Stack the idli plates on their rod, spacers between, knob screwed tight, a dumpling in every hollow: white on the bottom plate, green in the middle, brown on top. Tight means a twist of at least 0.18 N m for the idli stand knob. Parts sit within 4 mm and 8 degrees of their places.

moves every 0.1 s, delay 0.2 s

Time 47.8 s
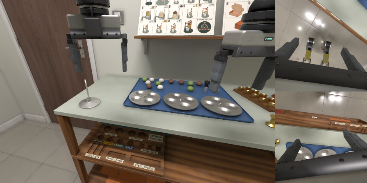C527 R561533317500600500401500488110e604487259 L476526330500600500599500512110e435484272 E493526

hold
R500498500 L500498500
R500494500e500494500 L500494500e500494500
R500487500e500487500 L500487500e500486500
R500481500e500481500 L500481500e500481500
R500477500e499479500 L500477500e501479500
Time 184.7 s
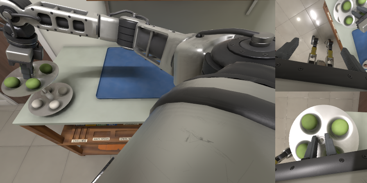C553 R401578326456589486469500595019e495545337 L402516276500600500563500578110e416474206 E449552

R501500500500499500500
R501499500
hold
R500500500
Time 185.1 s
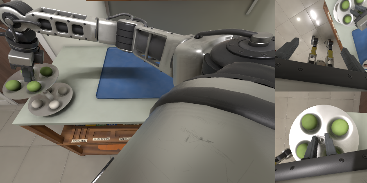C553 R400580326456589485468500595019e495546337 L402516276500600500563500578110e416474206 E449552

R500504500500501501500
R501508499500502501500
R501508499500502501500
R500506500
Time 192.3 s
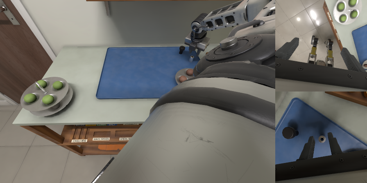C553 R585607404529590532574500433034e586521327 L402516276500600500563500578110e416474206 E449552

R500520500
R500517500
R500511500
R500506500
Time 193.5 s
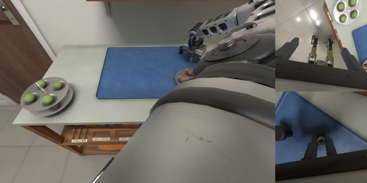C553 R585616404528591531574500432020e584524330 L402516276500600500563500578110e416474206 E449552

hold
R499488499
R496475497
R491463493
R483457488500499500500
R475457483500495500500e514483480
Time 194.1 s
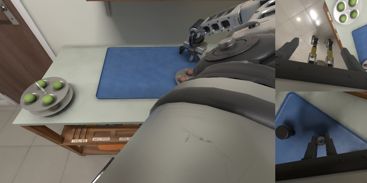C553 R584611404528591531574500433020e585522328 L402516276500600500563500578110e416474206 E449552

R468462480500491500500e512485481
R462469477500489500500e509487484
R458474475500488500500e507490487
R455479475500486500500e505495491
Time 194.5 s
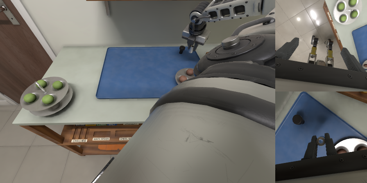C553 R574593397526591533578500438020e591514320 L402516276500600500563500578110e416474206 E449552

R454482475499486500500
R453485474499486500500
R451487474500486501500
R450489475500486501500
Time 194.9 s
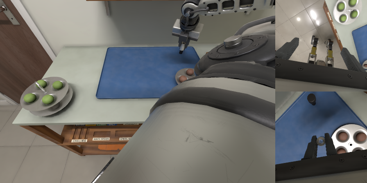C552 R555583386519590538589500455020e593511316 L402516276500600500563500578110e416474206 E449552

R450491476499485500500
R450492476499485500500
R450493476500485500500
R449493476500485500500
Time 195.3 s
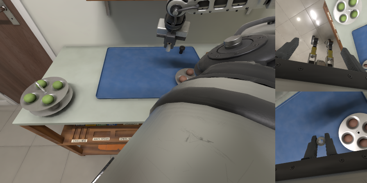C552 R534578375511591541597500475020e591513320 L402516276500600500563500578110e416474206 E449552

R448494477500485500500
R448495477500485501500
R448496478500485501500
R448496478500485500500
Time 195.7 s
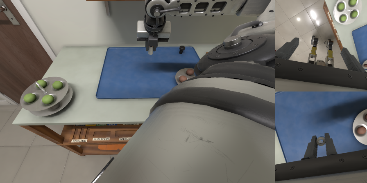C553 R512575364502591542600500497020e582523331 L402516276500600500563500578110e416474206 E449552

R448496478500484500500e451530524
R447496479500484500500
R447497480500484500500
R446499480500484500500
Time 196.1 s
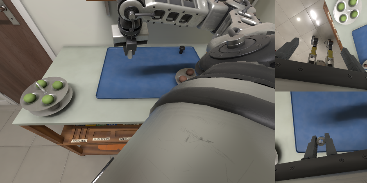C553 R489573354491591541598500520020e564537343 L402516276500600500563500578110e416474206 E449552

R446498480500484501500e450507507
R446498480500483501500e453500504
R446498481500482500500e454500501
R446499482500482500500
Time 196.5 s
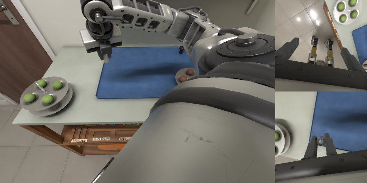C553 R466572346482591538590500543020e540545348 L402515276500600500563500578110e416474206 E449552

R446500483500483501500
R446501483500482501500
R446501484500481501500
R447501485500481501500
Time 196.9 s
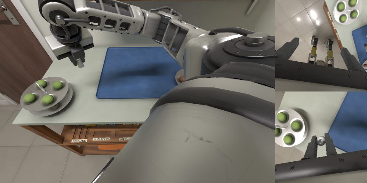C553 R442571338473591532576500565020e520545347 L402516276500600500563500578110e416474206 E449552

R449502486500481501500
R452504488499481501500
R455506490499481501500
R462508492500482501500
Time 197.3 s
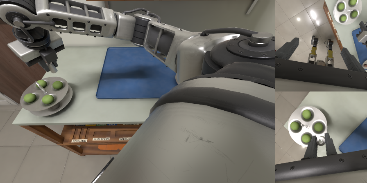C553 R419572331465591524555500584020e503544342 L402516276500600500563500578110e416474206 E449552

R469510494500483501500
R481510497500486500500
R491510499500490500500
R497510499500495501500
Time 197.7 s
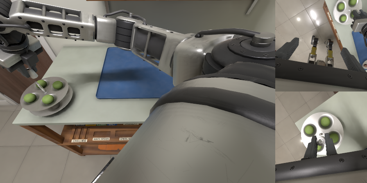C552 R403575327460591513530500595020e493544336 L402516276500600500563500578110e416474206 E449552

R499509499
R500506500
hold
hold
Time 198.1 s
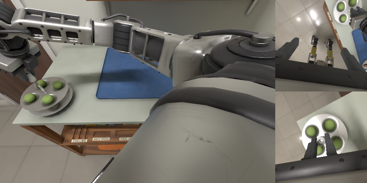C553 R400579326458590509521500598020e492546335 L402516276500600500563500578110e416474206 E449552

hold
R500501501500500499500
R499502502
R499503501
R500504500
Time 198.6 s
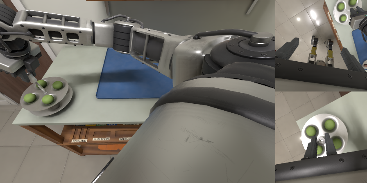C553 R400580327458591509521500598020e492546335 L402516276500600500563500578110e416474206 E449552

R500505500
R500505500
R500508500
R500512500
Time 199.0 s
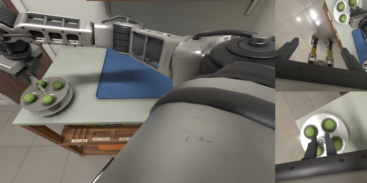C553 R400582327459591509521500598020e492547335 L402516276500600500563500578110e416474206 E449552

R500517500
R500521500
R500523500
R500521500
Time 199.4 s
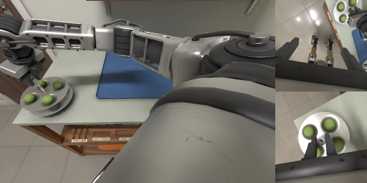C553 R400587327459591509521500598020e492549334 L402516276500600500563500578110e416474206 E449552

R500515500
R500509500
hold
R500501500500500500514
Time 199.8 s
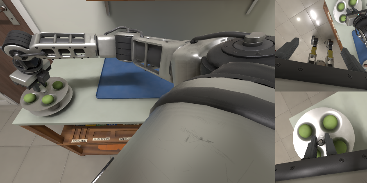C553 R400595327459591509521500598020e493553334 L402516276500600500563500578110e416474206 E449552

hold
hold
hold
hold
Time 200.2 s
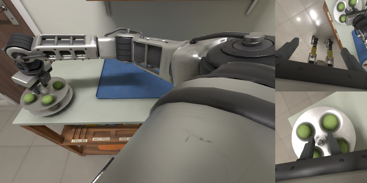C553 R400596327459591509521500598034e493553333 L402516276500600500563500578110e416474206 E449552

hold
R500489500
R501476500
R507464502
R516460503500499500500
R531468506500494500500
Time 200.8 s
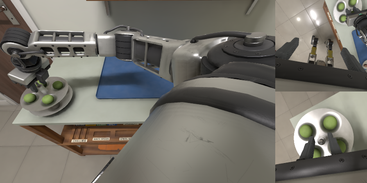C553 R400592327459591509521500598034e493551334 L402516276500600500563500578110e416474206 E449552

R544481508500489500500
R552492510500487500500
R553497510499487500500
R553501509499488500500
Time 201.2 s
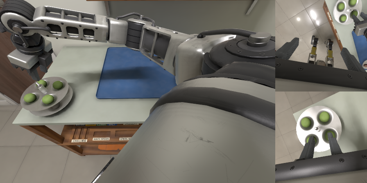C552 R412578329458590506513500599034e504547341 L402516276500600500563500578110e416474206 E449552

R553502509500488500500
R554503509500489500500
R554504509500489499497
R554505510499489499497
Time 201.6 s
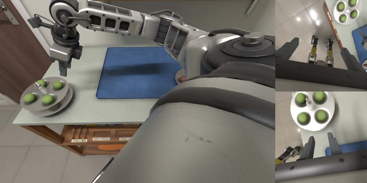C553 R435577333457590498495500600034e527547347 L402516276500600500563500578110e416474206 E449552

R553505510499489500500
R553505510500489500500
R553505509500490500500
R553505509500490500500
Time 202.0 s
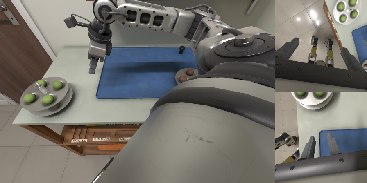C553 R458579338457590491479500598031e553543346 L402516276500600500563500578110e416474206 E449552

R553506510499490500500
R553506510499489500500
R553506510500489500500
R553506509500489500500
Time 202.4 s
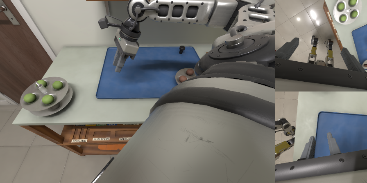C553 R481581342459590484465500594031e575531337 L402516276500600500563500578110e416474206 E449552

R554507509500489500500
R553507510500489500500e518481476
R553508510500489500500e515489479
R553508510500489500500
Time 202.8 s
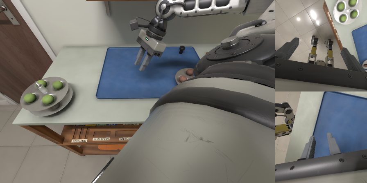C552 R504584346461590478450500587031e587517325 L402516276500600500563500578110e416474206 E449552

R553509509500488500500
R553509509500487500500
R553510509500487500500
R553512509499487500500
